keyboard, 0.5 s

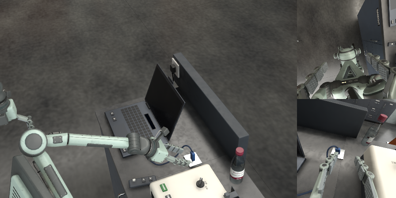R 57 1103 964, 72 64 27, 34 1 -94, 55. L -529 891 886, 0 100 0, 96 0 29, 116. Camera 1204, -4 64 77, 100 7 0

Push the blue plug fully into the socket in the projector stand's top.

esc
